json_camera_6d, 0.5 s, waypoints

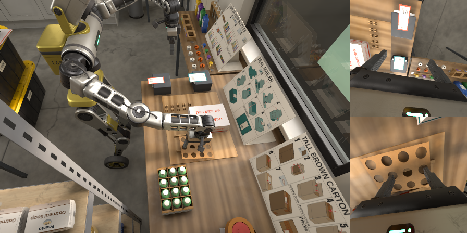R 93 147 977, -21 56 80, -97 -2 -24, 78. L -22 -388 1037, -4 55 84, -8 -84 54, 110. Base. Camera 948, 4 -55 -84
{"right": {"position": [0.093, 0.147, 0.977], "rotation": [0.121, 0.830, -0.544, -0.971, -0.015, -0.239], "gripper": 0.078}, "left": {"position": [-0.022, -0.388, 1.037], "rotation": [-0.997, 0.044, -0.071, -0.075, -0.835, 0.545], "gripper": 0.110}, "base": [0.000, 0.000, 0.000]}

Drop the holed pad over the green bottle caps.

{"right": {"position": [0.092, 0.158, 0.993], "rotation": [0.121, 0.830, -0.545, -0.971, -0.014, -0.237], "gripper": 0.057}, "left": {"position": [-0.022, -0.388, 1.036], "rotation": [-0.997, 0.044, -0.071, -0.075, -0.835, 0.545], "gripper": 0.110}, "base": [0.000, 0.000, 0.000]}
